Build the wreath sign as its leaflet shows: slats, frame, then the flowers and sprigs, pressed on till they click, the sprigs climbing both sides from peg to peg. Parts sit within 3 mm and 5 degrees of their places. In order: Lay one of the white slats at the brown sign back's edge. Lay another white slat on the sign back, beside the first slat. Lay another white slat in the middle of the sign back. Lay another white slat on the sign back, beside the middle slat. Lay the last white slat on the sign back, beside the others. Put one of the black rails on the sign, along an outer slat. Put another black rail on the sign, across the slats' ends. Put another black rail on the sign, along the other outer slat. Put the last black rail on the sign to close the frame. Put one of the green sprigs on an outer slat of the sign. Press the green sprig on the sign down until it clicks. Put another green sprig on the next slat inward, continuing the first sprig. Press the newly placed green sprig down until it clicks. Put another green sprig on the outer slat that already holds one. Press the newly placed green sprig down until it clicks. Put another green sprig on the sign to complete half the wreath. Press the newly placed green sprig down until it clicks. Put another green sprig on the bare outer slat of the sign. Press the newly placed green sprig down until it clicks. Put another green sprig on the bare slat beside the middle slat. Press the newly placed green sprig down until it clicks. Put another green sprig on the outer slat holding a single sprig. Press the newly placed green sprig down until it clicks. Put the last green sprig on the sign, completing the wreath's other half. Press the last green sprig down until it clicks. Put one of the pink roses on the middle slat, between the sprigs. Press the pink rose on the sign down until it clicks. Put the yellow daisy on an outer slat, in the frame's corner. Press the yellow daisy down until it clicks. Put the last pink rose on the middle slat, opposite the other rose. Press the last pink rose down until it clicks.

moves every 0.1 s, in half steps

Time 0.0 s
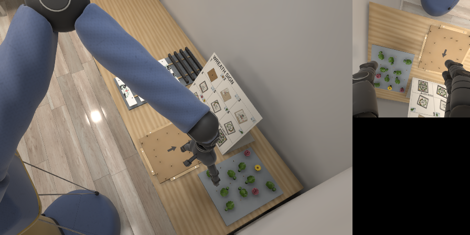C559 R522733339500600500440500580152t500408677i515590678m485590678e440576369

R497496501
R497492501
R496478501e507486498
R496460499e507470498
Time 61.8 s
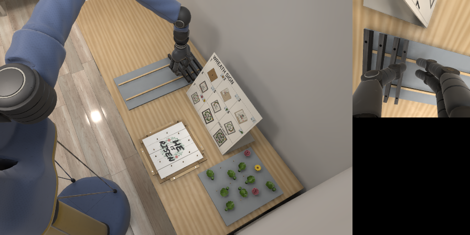C559 R505773496500600499419499441021t500478676i515521678m485521678e421616489

R498496578503524499500
R496496558503518499500
R496496530
R497496508
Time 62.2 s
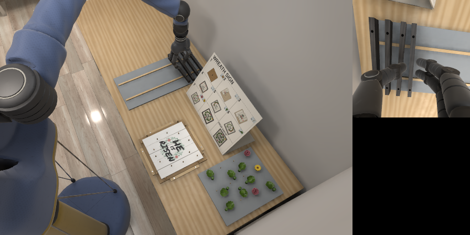C559 R505773507500600500414500450021t500478676i515521678m485521678e423614488

hold
hold
R489514490500500500500
R480532484
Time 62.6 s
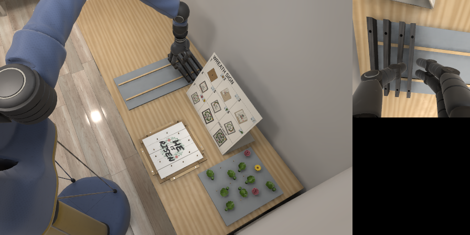C559 R504776505500600500414500450021t500478676i515521678m485521678e422615488

R476546483
R480544484e494556506
R480532484e480556508
R476520483t500499501e476546507
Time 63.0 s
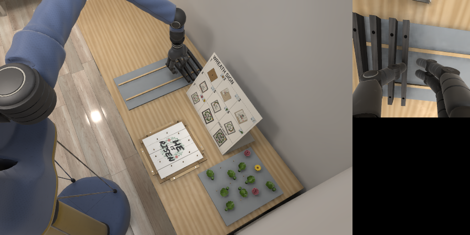C559 R501782503501600501414502449022t500476676i515521678m485521678e418622490

R479522486
Rt500503501
Rt500505501
Rt500506501
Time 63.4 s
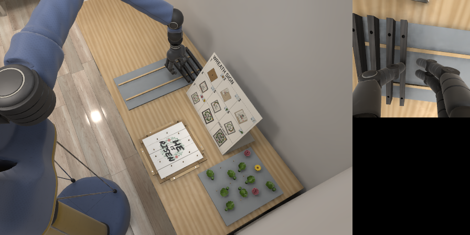C559 R500782503503600502414503449024t500474676i515521678m485521678e414624490

R490518492t500506501
R490504492t500507500
R494488494t500507500
R506472502t500507499
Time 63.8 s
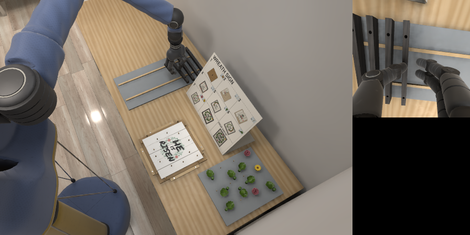C559 R499781503501600501414501449018t500480677i515521678m485521678e414623490

R519460511t500503500
R525464513t500498500
R526478511t500496500
R517490506
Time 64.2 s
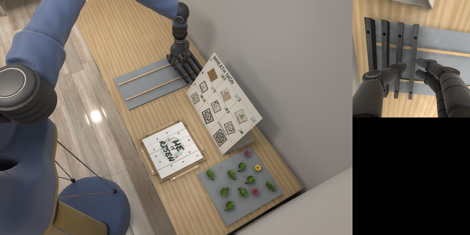C559 R505775506500600500414500450020t500479677i515521678m485521678e418620489

hold
hold
hold
hold
hold
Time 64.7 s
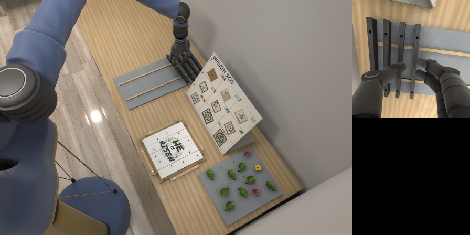C559 R505775506500600500414500449021t500478677i515521678m485521678e419620489

R489510494
R484524490
R484532490
R489532494
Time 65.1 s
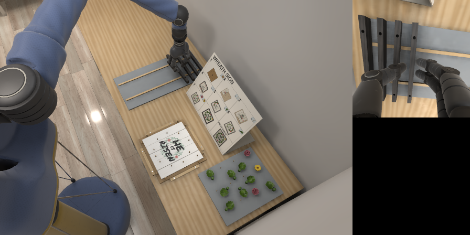C559 R503780505500600500414500450021t500477677i515521678m485521678e418623490

R491528497
R493518495
R498508495
hold
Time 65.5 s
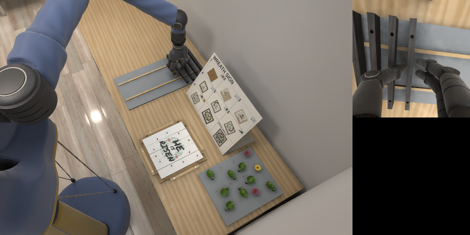C559 R502785504500600500414500449021t500477677i515521678m485521678e418627490

R499496497
hold
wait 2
Rt500505500i500495500m500496500
hold
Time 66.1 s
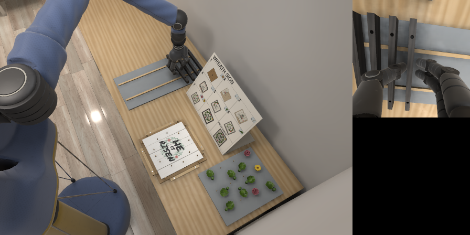C559 R502785504500600500414500449017t500480677i515519678m485519678e418627490

Rt500505500m500496500
Rt500505500i500495500m500496500
Rt500500499i500499500m500496500
Ri500500499m500496501
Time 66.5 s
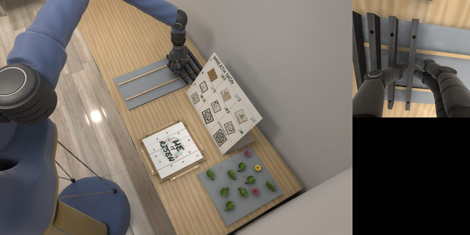C559 R502785504500600500414500449012t500482677i515516679m485516678e418627490

Rt500507497i500495498m500497499
Rt500520492i500486495m500489495
Rt500530486i500478491m500481490
Rt500530484i500476489m500477489
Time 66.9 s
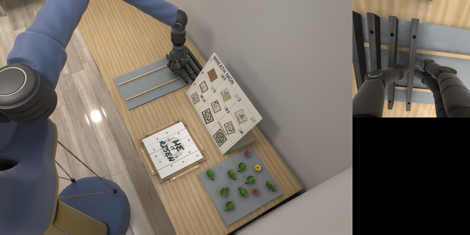C559 R502785504500600500414500449008t500485676i515516678m485515678e419627490

Rm500477489
Rt500528485i500475489
R498492499
R498486499
R499472497
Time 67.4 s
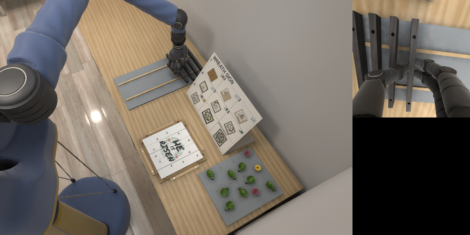C559 R502783504500600500414500449007t500485676i515515678m485515678e418626490

R497454497
R492448476500512500500
R481458440500532500500e501454496
R473474403500548500500
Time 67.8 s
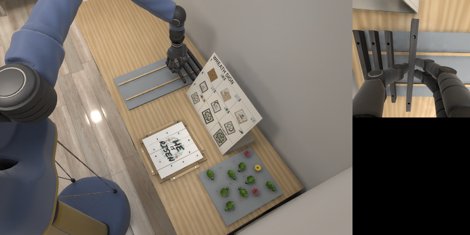C559 R500775496500600500407500463007t500485676i515515678m485515678e416618490

R468488387500556500500
R465496377499560502500
R465496377497562501500e510492497
R465498377497562501500e492514504
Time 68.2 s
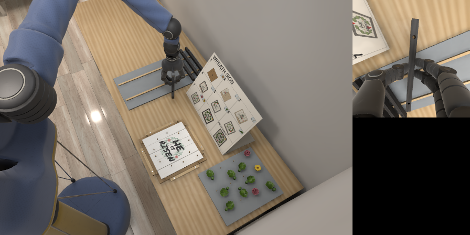C559 R493774471500600501400500506007t500485676i515515678m485515678e417611489

R464498379498562499500
R465496377498562499500
R465496377500562500500
R466498375499562502500
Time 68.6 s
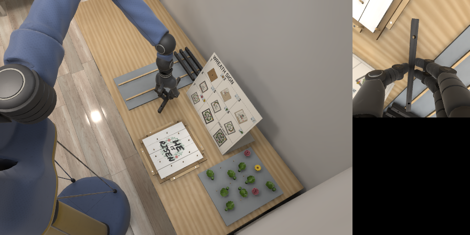C559 R486774446501600501413500549007t500485676i515515678m485515678e420611488

R465496377499562502500m500476488
R466496380497562501500
R465496384498560499500e565512485
R468502393498550499500
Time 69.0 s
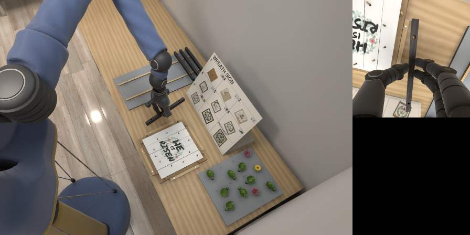C559 R479774421501600500443500582007t500485676i515515678m485515678e432611486

R474508406499536502500
R479514427499520502500
R484518443497510501500
R489514466
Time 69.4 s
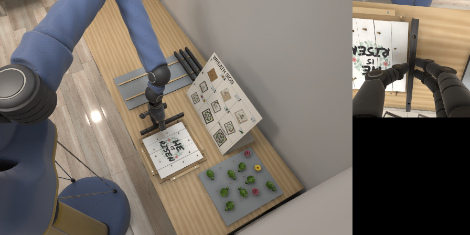C559 R475778407500600499455500589007t500485676i515515678m485515678e442618483

R493504483500500500500
hold
hold
R498498499
hold
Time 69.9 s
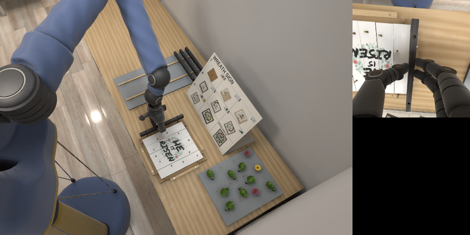C559 R475778406500600500454500589007t500485676i515515678m485515678e444620483

hold
R498498499
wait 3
R499506496505498504500
R503514492509498505500t500527486
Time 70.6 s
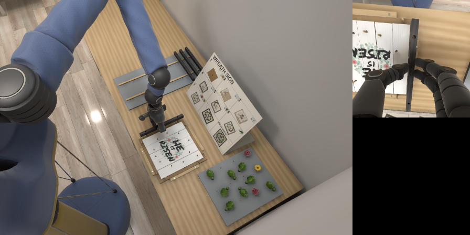C559 R475779406499600501454499589007t500485676i515515678m485515678e446621482

R505514493507498505500
R501508496
R496506499
R496506499
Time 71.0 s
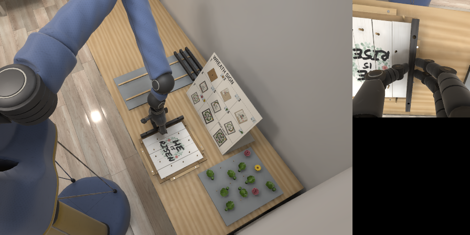C559 R475782406497600504453495588007t500485676i515515678m485515678e452623480

hold
hold
hold
hold
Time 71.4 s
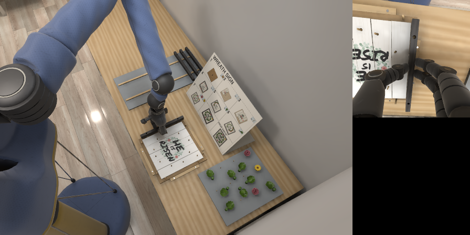C559 R475783406497600504453495588007t500485676i515515678m485515678e452624480

hold
R499496496
hold
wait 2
R499500496508500503500
